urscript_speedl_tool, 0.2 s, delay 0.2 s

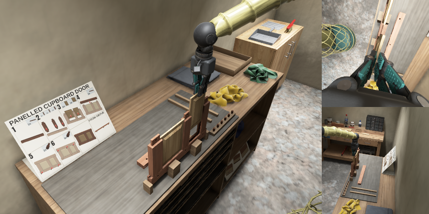R 163 559 839, 1 100 -1, -75 2 67, 7. Base. Camera 918, 0 61 79, 100 0 0

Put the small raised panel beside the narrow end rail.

speedl(in_tool([-0.001, 0.005, 0.145, 0.00, 0.00, 0.00]), a=5)
rq_move(243)
set_base([0.000, 0.000, 0.00])
